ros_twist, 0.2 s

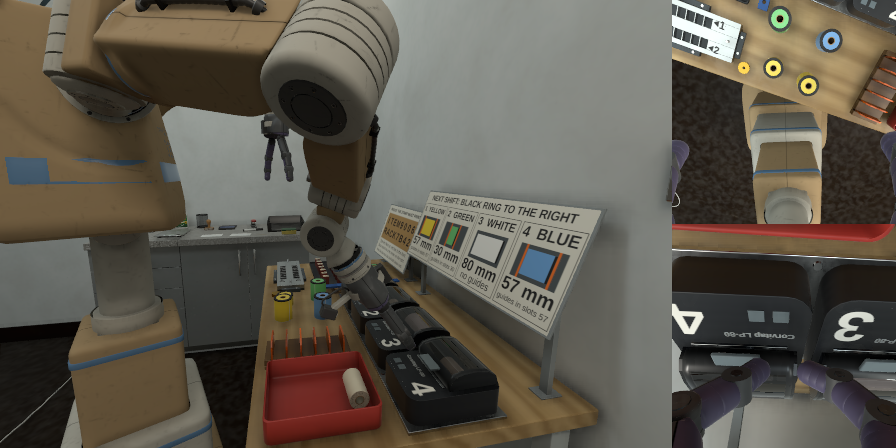R 404 -403 91, 53 -21 -82, 37 93 0, 18, tips 0 -18 146, 0 17 147. L 346 -5 364, 0 0 -100, 0 -100 0, 126, tips 0 75 146, 0 -74 147. Base. Camera 46 -743 367, 54 83 -16, 84 -55 -1

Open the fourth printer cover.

right_twist: {linear: {x: -0.039, y: -0.121, z: -0.064}, angular: {x: -0.10, y: -0.24, z: -0.05}}
right_gripper: {position: 0.018}
right_thumb: {thumb_x: 0.000, thumb_y: 0.000, thumb_z: 0.000}
right_index: {index_x: 0.000, index_y: 0.000, index_z: 0.000}
left_twist: {linear: {x: -0.002, y: -0.001, z: 0.001}, angular: {x: 0.00, y: 0.00, z: 0.00}}
left_gripper: {position: 0.126}
left_thumb: {thumb_x: 0.000, thumb_y: 0.000, thumb_z: 0.000}
left_index: {index_x: 0.000, index_y: 0.000, index_z: 0.000}
cmd_vel: {linear: {x: 0.000, y: 0.000}, angular: {z: 0.00}}
